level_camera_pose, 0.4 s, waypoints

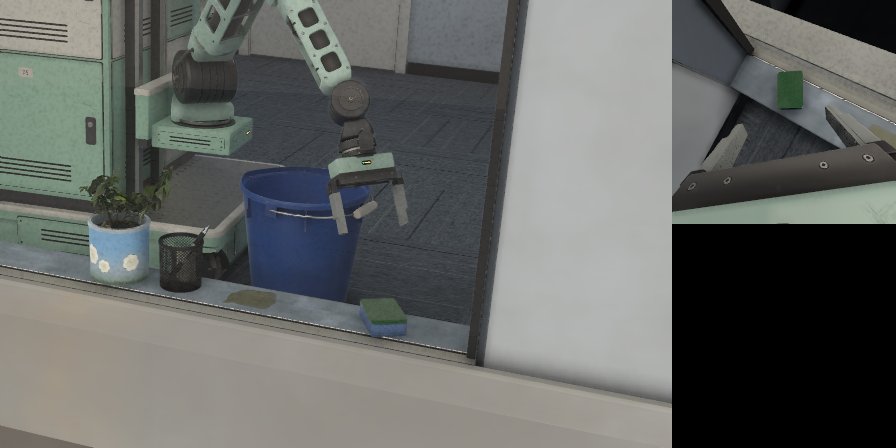R 102 567 1666, 25 86 -44, -91 6 -40, 110. Camera 871, 2 33 95, 100 -6 0
R526642667525586456409506460110

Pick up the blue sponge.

R529657656509591459402500478110
